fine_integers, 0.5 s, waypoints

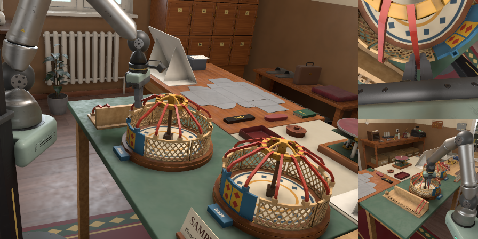R 190 -379 132, -1 -6 -100, -100 9 1, 6. Base. Camera -963 -712 596, 91 14 -39, 19 -98 10
19041,-37940,13219,20916,-22791,530,597,0,0,0

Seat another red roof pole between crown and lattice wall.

19036,-37904,12762,20916,-22789,533,0,-21,-16,3
